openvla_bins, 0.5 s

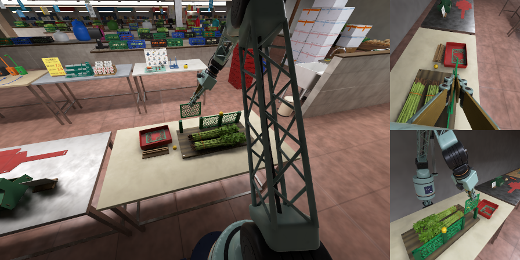R -28 -201 985, -54 70 46, -25 -66 71, 3. Camera 797, 0 -74 -68

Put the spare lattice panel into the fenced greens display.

128 146 144 128 128 128 0
